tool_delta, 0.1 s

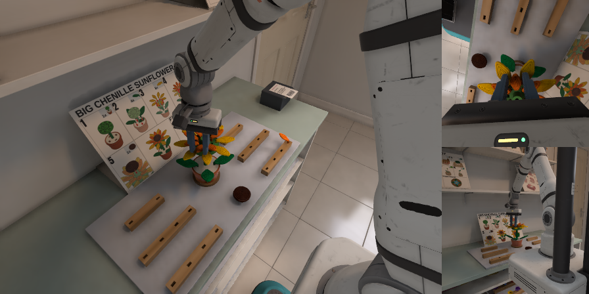R -52 446 435, -1 100 -6, -97 1 23, 26. Base. Camera 644, 1 71 70, 100 -2 0

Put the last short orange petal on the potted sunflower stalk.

R501500488500500500500
